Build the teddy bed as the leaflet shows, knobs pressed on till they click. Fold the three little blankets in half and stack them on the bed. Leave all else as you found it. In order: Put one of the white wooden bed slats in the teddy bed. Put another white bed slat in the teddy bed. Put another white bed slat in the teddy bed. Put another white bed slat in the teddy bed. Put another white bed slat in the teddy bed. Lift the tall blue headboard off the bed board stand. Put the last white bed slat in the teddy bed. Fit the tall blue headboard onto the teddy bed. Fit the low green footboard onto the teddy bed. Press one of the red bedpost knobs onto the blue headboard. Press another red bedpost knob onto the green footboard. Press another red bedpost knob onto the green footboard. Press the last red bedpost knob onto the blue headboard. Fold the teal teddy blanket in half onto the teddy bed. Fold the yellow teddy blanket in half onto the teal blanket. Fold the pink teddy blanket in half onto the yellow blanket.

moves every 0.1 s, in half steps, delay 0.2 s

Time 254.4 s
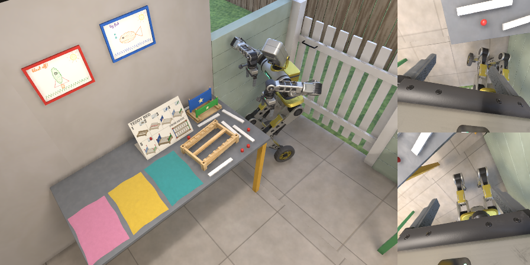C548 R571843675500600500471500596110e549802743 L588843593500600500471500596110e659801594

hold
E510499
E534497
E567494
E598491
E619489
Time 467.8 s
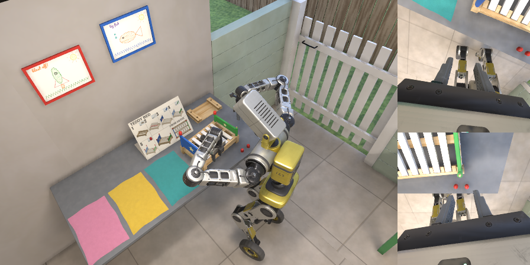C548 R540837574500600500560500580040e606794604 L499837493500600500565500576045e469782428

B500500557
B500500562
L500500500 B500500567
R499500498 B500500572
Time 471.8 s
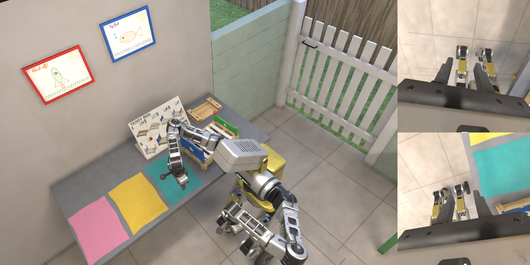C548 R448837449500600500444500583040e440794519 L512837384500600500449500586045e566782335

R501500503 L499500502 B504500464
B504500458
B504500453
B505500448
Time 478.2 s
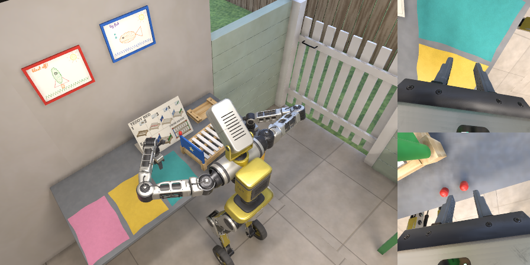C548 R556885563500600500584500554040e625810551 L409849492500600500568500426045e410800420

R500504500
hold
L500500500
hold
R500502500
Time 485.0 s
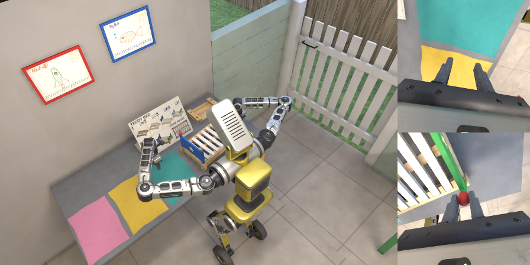C548 R536863577500600500584500554023e607805566 L406850492500600499563500423045e410800420

hold
R500502500
R500506500
R500506500
R500506500
R500508500
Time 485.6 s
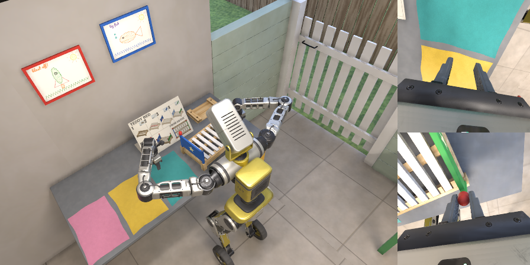C548 R536864577500600500584500554023e607805566 L406850492500600499563500423045e410800420

R500510500
R500514500
R500516500
R500518500
R502520501
R502522501
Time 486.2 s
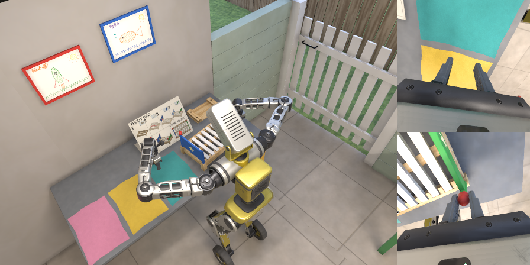C548 R536864576500600500584500554023e607805566 L407850492500600500563500423045e410800420

R500526500
hold
hold
hold
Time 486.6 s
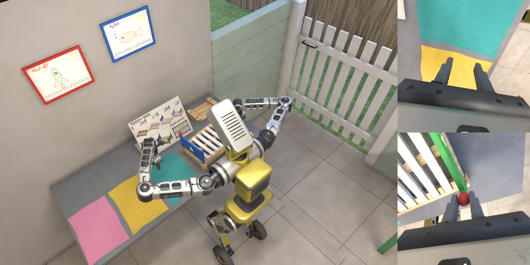C548 R536865577500600501584500554023e607806566 L407850492500600500563500423045e410800420

R502516501
R502512501
R502508501
R500504500
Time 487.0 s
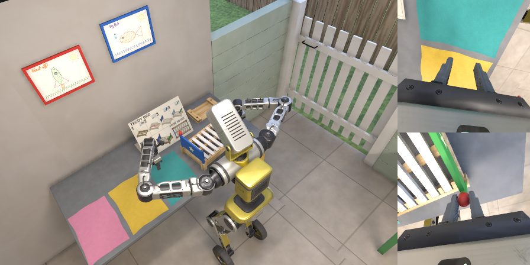C548 R536865577500600500584500554023e607806566 L407850492500600500563500423045e410800420

R500500500 L499500502
R500496500
R500492500
R500492500
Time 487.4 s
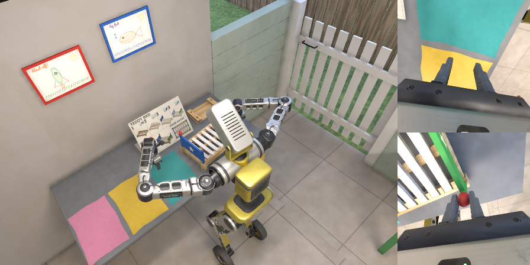C548 R536865577500600500584500554023e607806566 L406850492500600499563500423045e410800420

hold
hold
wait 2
R500504500
R500506500
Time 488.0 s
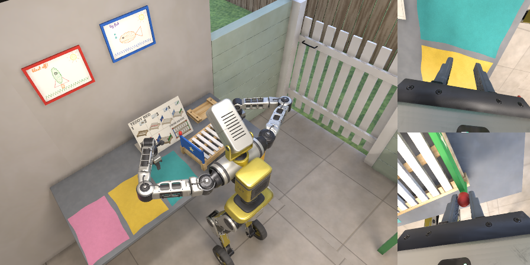C548 R536864577500600500584500554023e607805566 L406850492500600499563500423045e410800420

R500506500
R500506500
R500506500
hold
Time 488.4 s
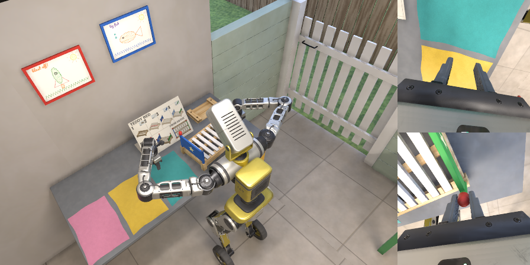C548 R536865577500600500584500554023e607806566 L406850492500600499563500423045e410800420

hold
R502504501500500500518
hold
R500504500
hold
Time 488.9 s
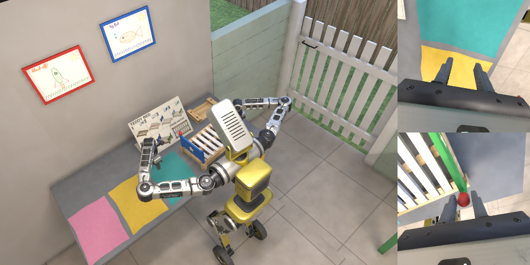C548 R536865577500600500584500553041e607806566 L406850492500600499563500423045e410800420

hold
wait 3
R500490500
R500480500
R501464498
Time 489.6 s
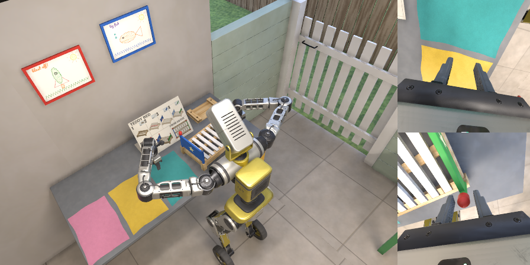C548 R536865577500600500584500554040e607806566 L406850492500600499563500423045e410800420

R503454492
R511462469
R520480444
R527500431
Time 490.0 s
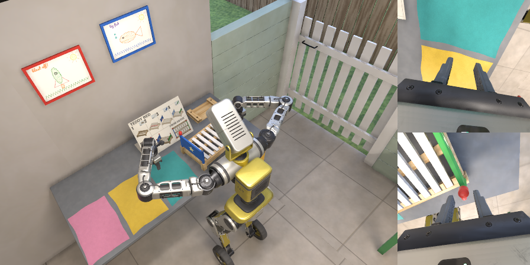C548 R537857575500600500584500553040e608804566 L406850492500600499563500423045e410800420

R526518428
R520544441
R513564458
R509572475
